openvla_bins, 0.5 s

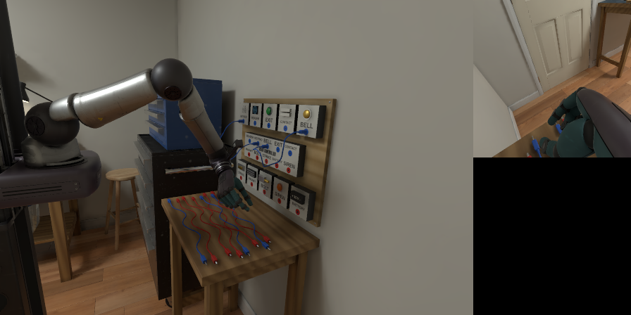R 36 154 763, 66 75 -1, -33 28 -90, 10, tips 15 29 124, 15 65 125, 7 43 74, -10 40 66, -21 39 59. Base. Camera 456, 4 -97 -23

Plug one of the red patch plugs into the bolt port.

165 169 167 115 184 145 27 128 128 128 128 128 128 128 128 128 128 128 128 128 128 128 128 128 128
